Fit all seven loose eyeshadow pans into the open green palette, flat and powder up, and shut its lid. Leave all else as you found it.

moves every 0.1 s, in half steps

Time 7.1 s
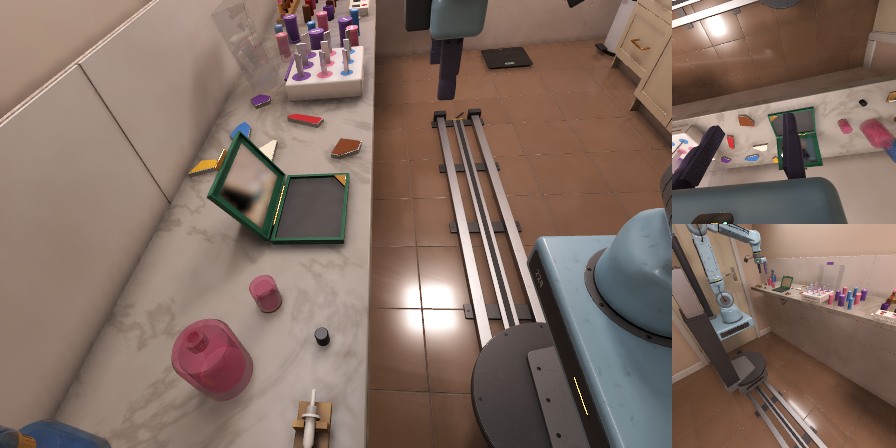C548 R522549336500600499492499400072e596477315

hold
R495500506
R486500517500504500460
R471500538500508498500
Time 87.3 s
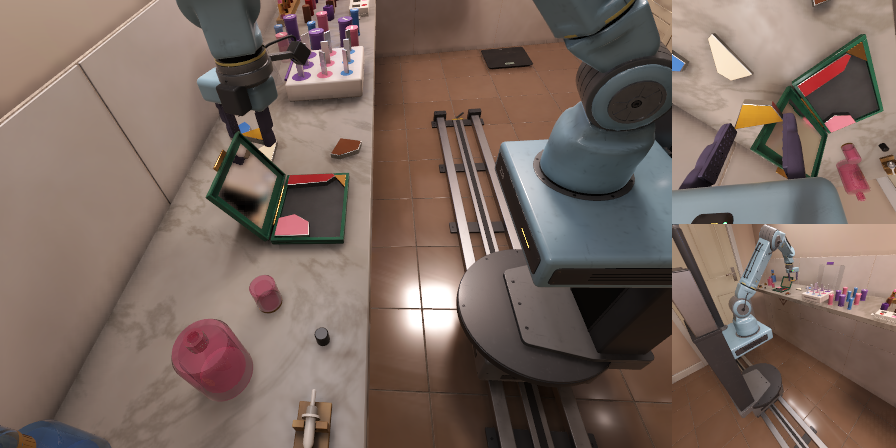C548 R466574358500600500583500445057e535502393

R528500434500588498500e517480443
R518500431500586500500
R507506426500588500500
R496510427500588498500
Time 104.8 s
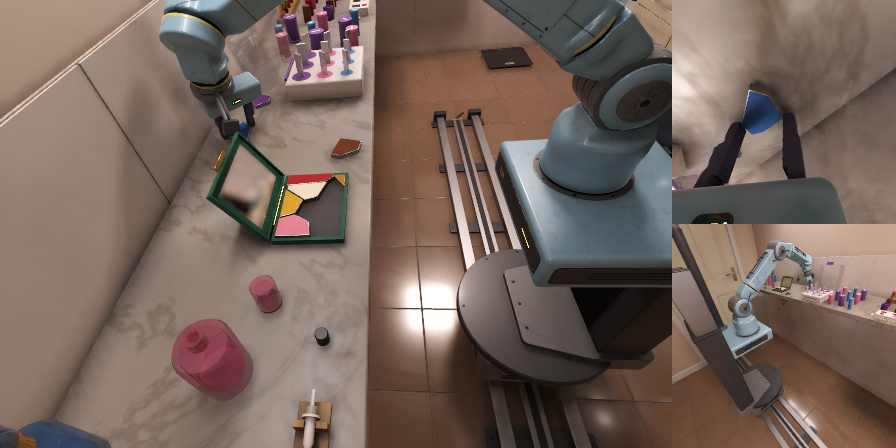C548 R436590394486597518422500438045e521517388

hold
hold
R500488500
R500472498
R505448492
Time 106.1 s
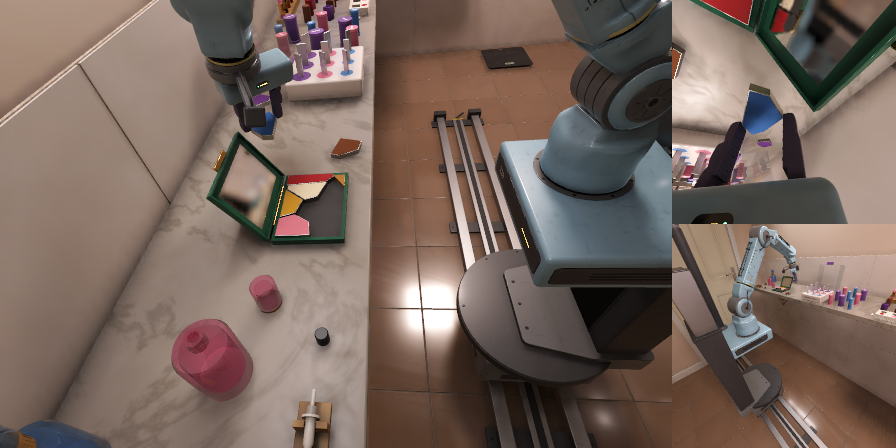C548 R458573368487597519418500443045e540498374

R576502408500508500500
R574508414500506498500
R567520420498506498500
R556538435
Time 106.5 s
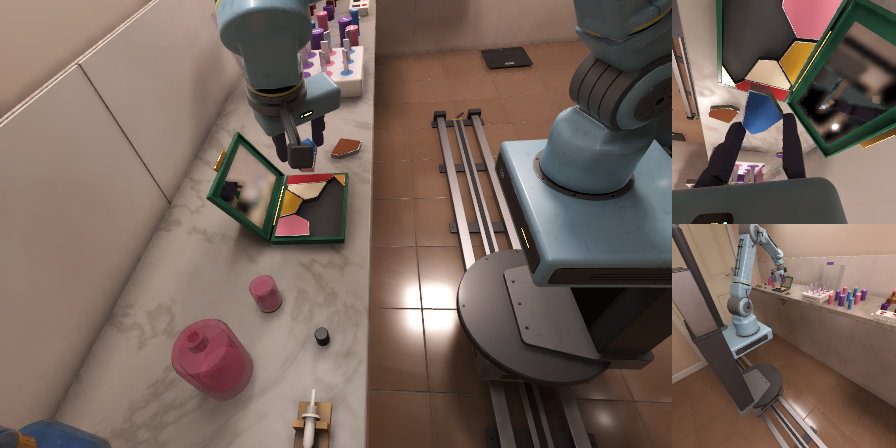C548 R474575350488597519415500448045e549493367

R538554453500504500500e499504484
R520550474
R509532491
R502516498
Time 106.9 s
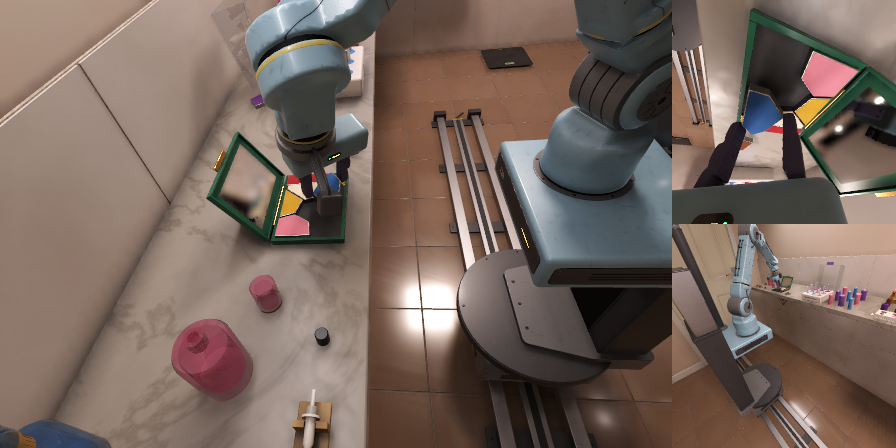C548 R480585343488597520414500450045e548494364

hold
hold
hold
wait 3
R500502500
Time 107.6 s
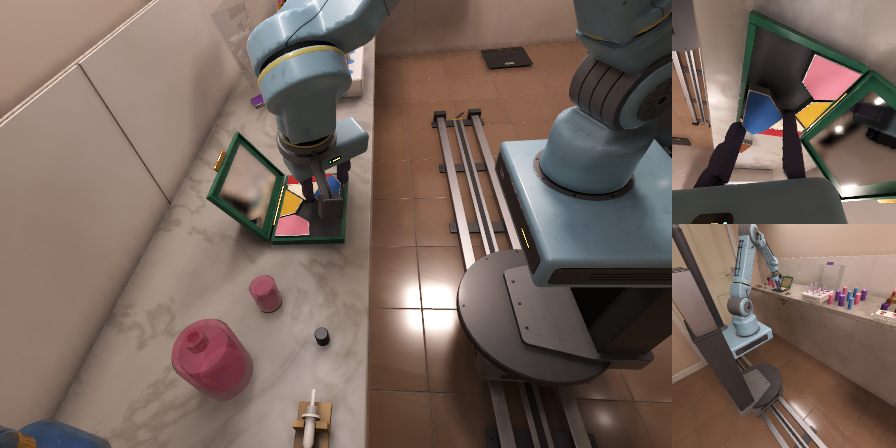C548 R480586343488597519414500450045e548494363

R500506500
R500510500
R500510500
R500508502
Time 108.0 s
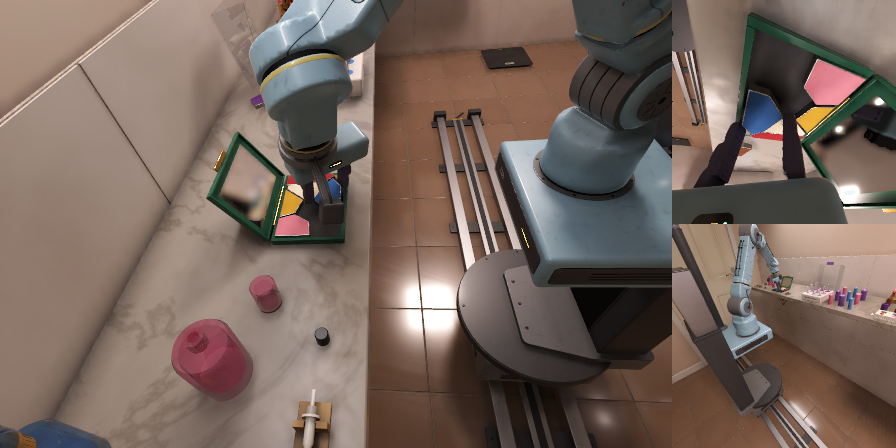C548 R480588343488597519414500450045e547495363

R501504508
R501500512
R499498512
R499500510
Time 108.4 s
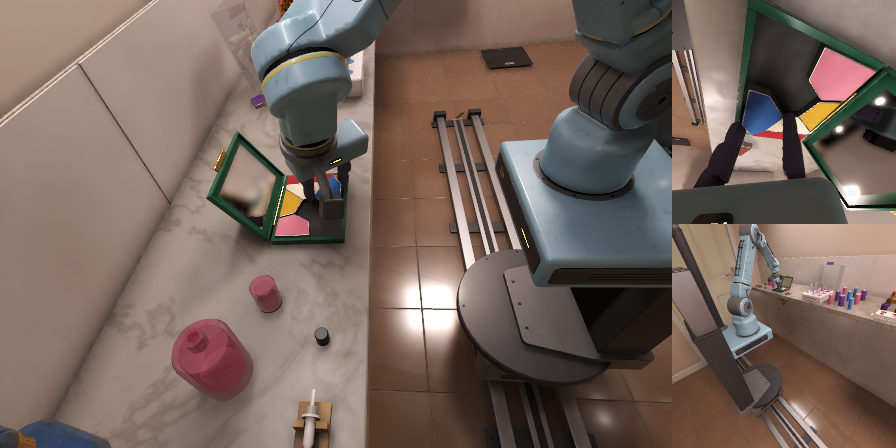C548 R480588345488597519414500449045e547495364

R499500506
hold
R500500502
R502500504500498500500
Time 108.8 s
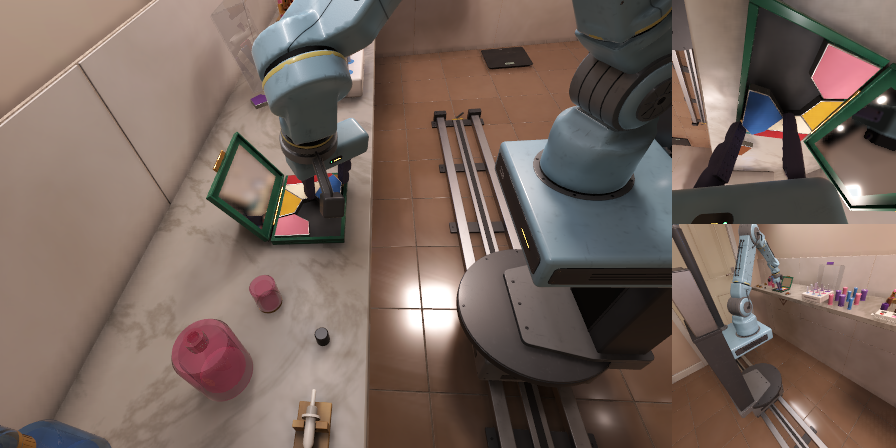C548 R480588346488597519414500449045e547495364

R502500504
hold
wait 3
R500500500500500500510
R500500500500500500504
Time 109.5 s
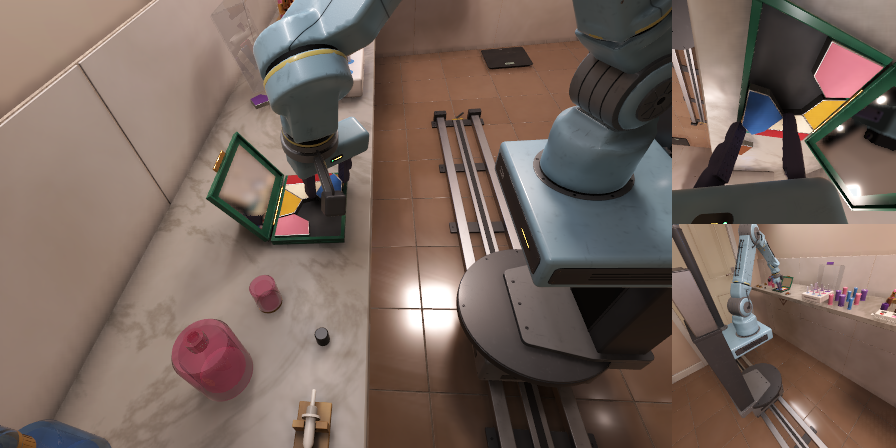C548 R480588346488597519414500449047e548494365

hold
hold
hold
hold
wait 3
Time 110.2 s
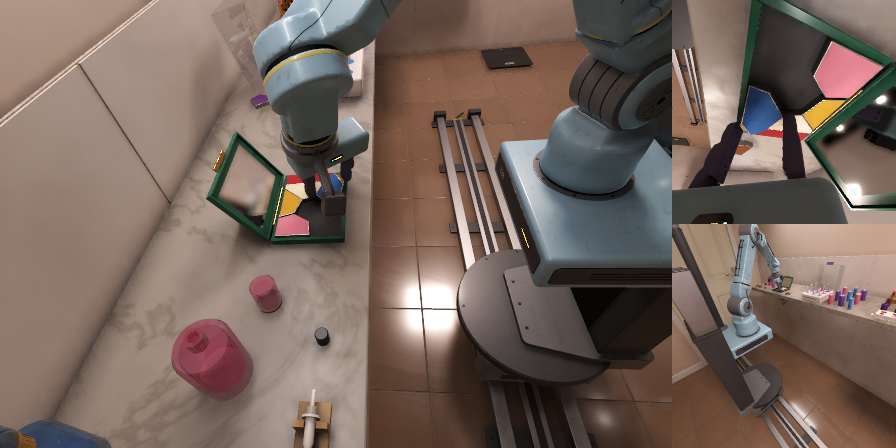C548 R480588346488597519414500449049e548494365

R498498500
hold
hold
hold
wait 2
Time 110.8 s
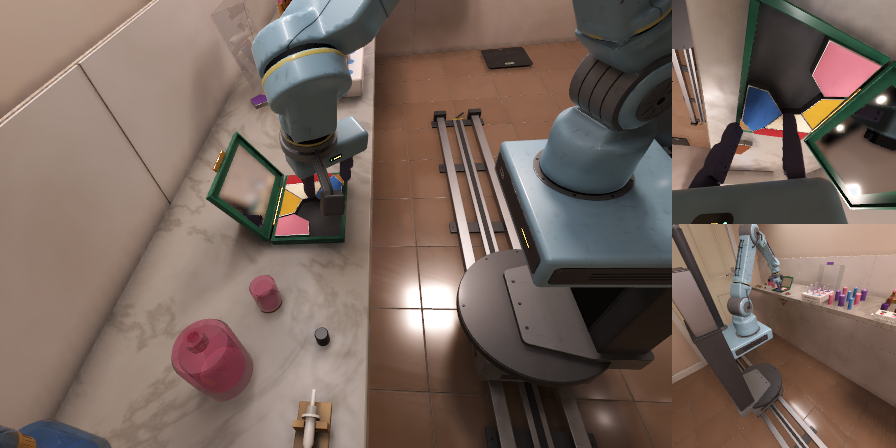C548 R480588346488597519414500449049e548494365

R498490500
R500480500500496500500
R505476508498482498500
R510478519496468498508
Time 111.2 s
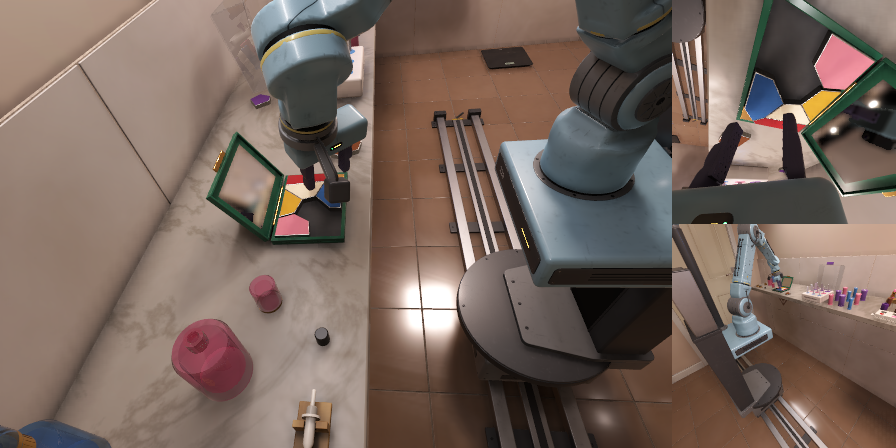C548 R480584347488598517419500441050e549493366

R517484534492446495500
R524494542491428491500
R528498549493424489500
R528500547495424490500
